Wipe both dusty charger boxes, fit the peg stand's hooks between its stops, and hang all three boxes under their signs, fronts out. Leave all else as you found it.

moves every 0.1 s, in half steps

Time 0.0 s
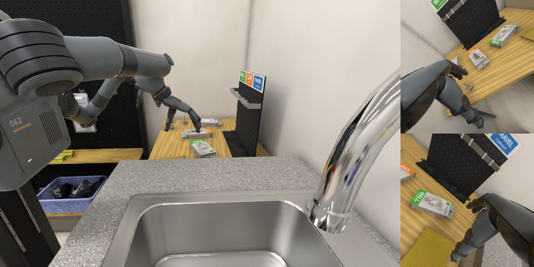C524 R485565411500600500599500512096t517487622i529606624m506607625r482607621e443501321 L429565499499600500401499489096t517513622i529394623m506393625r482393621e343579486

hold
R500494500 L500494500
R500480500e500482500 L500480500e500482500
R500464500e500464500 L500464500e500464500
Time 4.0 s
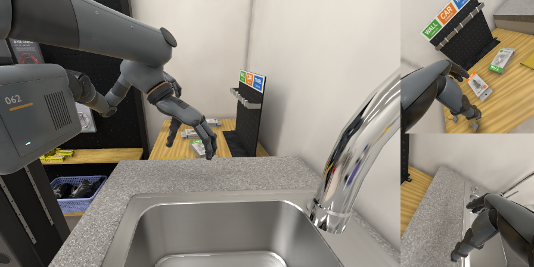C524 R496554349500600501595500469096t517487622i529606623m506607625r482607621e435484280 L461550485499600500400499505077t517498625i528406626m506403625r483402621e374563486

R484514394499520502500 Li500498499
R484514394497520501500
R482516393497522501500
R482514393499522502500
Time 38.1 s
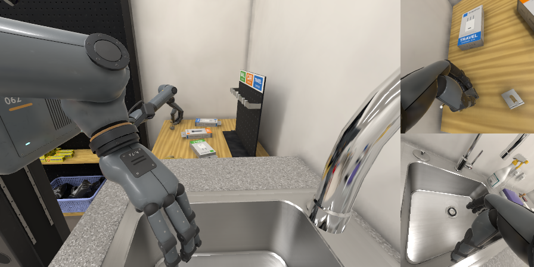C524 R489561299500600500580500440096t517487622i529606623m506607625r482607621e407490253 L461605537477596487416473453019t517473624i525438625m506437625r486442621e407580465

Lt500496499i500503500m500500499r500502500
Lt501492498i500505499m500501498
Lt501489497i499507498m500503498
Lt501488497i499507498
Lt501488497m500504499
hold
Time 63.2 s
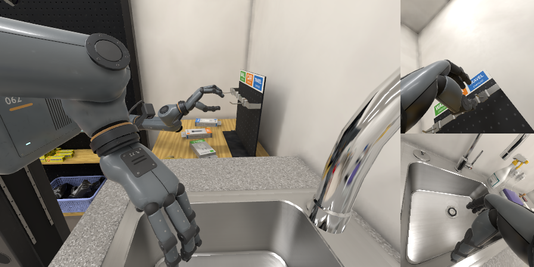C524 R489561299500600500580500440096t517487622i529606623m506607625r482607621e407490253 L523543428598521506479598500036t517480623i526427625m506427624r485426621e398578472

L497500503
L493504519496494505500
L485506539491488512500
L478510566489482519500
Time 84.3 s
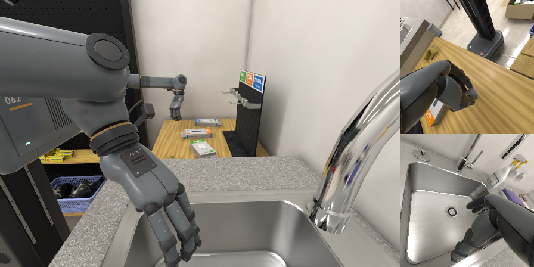C524 R489561299500600500580500440096t517487622i529606623m506607625r482607621e407490253 L468590516514597517527479594016t516470623i525438624m506438625r487443621e394531496

L549452461468472477500
L555446454463468473500e495532496
L556446453460466470500
L555448450459464472500
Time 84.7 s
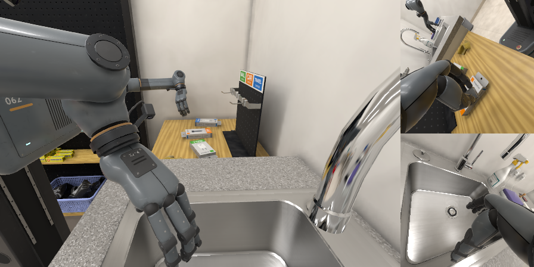C524 R489561299500600500580500440096t517487622i529606623m506607625r482607621e407490253 L481578505532595496501504600016t516470623i525438624m506438625r487443621e393536496

L557446451461464473500
L557448451461466473500
L557448449460466470500
L556448448460466470500
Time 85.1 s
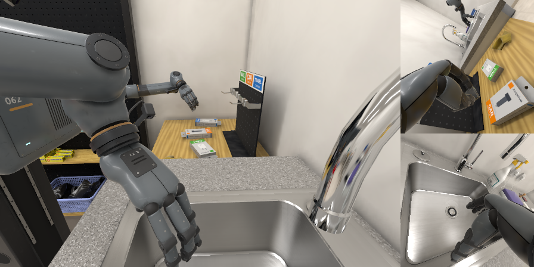C524 R489561299500600500580500440096t517487622i529606623m506607625r482607621e407490253 L494566494553582481480535592016t516470623i525438624m506438625r487443621e390546494

L556448448460464470500
L557450449462464471500
L558448447460464470500
L559448445460464470500
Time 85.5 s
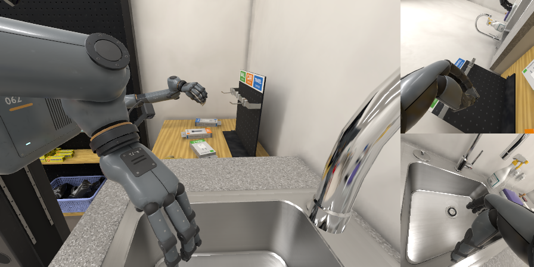C524 R489561299500600500580500440096t517487622i529606623m506607625r482607621e407490253 L507554483574562476468565569016t516470623i525438624m506438625r487443621e387559489

L557450444462466471500
L557450444462466471500e520578439
L560450443460464470500
L562448442460462470500
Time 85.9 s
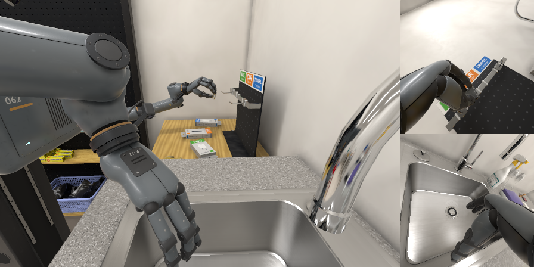C524 R489561299500600500580500440096t517487622i529606623m506607625r482607621e407490253 L521542471591539483470587538016t516470623i525438624m506438625r487443621e391574477

L560450441462464471500
L560452443464466470500
L560456448466466470500
L558474458472472477500
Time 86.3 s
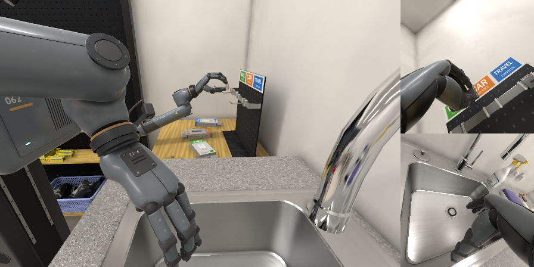C524 R489561299500600500580500440096t517487622i529606623m506607625r482607621e407490253 L533531461599517499483598507016t516470623i525438624m506438625r487443621e406588452

L554492469481480482500
L543506482490490488500
L531514492496496492500
L515510501
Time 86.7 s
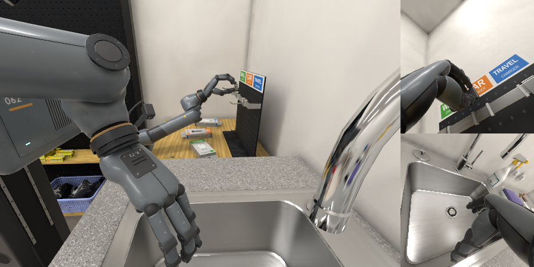C524 R489561299500600500580500440096t517487622i529606623m506607625r482607621e407490253 L542533457599510504491600499016t516470623i525438624m506438625r487443621e418588429

hold
hold
hold
L503508497500498500500
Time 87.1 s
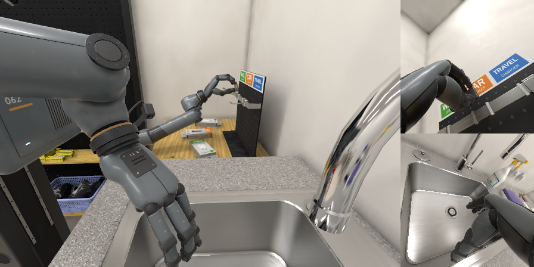C524 R489561299500600500580500440096t517487622i529606623m506607625r482607621e407490253 L542533458599509504491600499016t516470623i525438624m506438625r487443621e419588428

L506516496
L506518496502498501500
L506516496502498501500
L504512500
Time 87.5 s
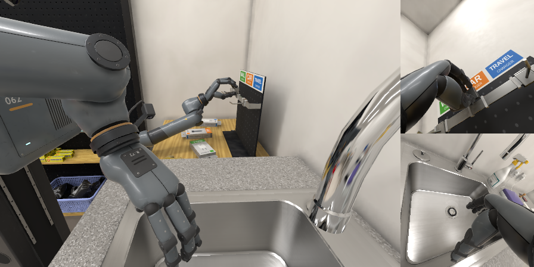C524 R489561299500600500580500440096t517487622i529606623m506607625r482607621e407490253 L543537457599510506490600500016t516470623i525438624m506438625r487443621e419587425

L506510500
L506508500499500502500
L506506502499500504500
L504504501499500508500
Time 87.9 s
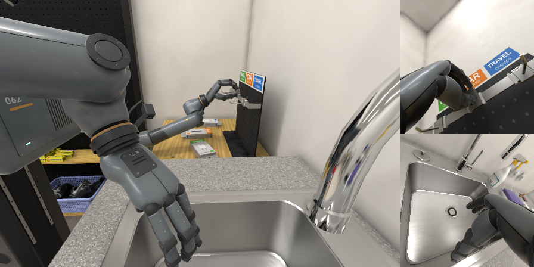C524 R489561299500600500580500440096t517487622i529606623m506607625r482607621e407490253 L545538457599512506488599499016t516470623i525438624m506438625r487443621e420587424

L500502500500500511500
L500500500500500511500
L500500500499500508500
L500502500500500506500
